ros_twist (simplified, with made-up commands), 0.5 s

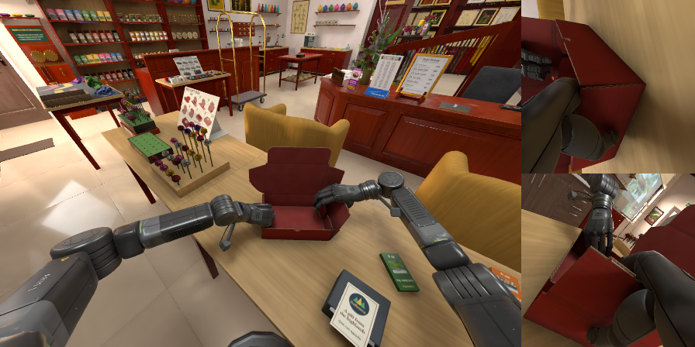R 510 -227 881, 1 46 -89, 2 89 46, 64, tips 15 6 125, 21 85 125, 4 85 125, -13 86 121, -28 88 109. L 509 7 828, 63 -6 -77, 15 99 4, 4, tips 14 -38 124, 18 -57 124, 4 -56 123, -12 -53 121, -27 -55 109. Base. Head 2 38. Camera 96 2 1400, 77 2 -64, 3 -100 0

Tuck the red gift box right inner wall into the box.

right_twist: {linear: {x: 0.000, y: -0.001, z: -0.020}, angular: {x: -0.13, y: -0.01, z: 0.02}}
right_gripper: {position: 0.053}
right_thumb: {thumb_x: 0.001, thumb_y: 0.008, thumb_z: -0.001}
right_index: {index_x: 0.000, index_y: 0.000, index_z: 0.000}
right_middle: {middle_x: 0.000, middle_y: 0.000, middle_z: 0.000}
right_ring: {ring_x: 0.000, ring_y: 0.000, ring_z: 0.000}
right_little: {little_x: 0.000, little_y: 0.000, little_z: 0.000}
left_twist: {linear: {x: -0.002, y: 0.000, z: 0.001}, angular: {x: 0.00, y: 0.00, z: 0.00}}
left_gripper: {position: 0.000}
left_thumb: {thumb_x: -0.002, thumb_y: 0.000, thumb_z: 0.000}
left_index: {index_x: 0.000, index_y: 0.000, index_z: 0.000}
left_middle: {middle_x: 0.000, middle_y: 0.000, middle_z: 0.000}
left_ring: {ring_x: 0.000, ring_y: 0.000, ring_z: 0.000}
left_little: {little_x: 0.000, little_y: 0.000, little_z: 0.000}
cmd_vel: {linear: {x: 0.000, y: 0.000}, angular: {z: -0.002}}
head: {pan: 0.00, tilt: 0.00}
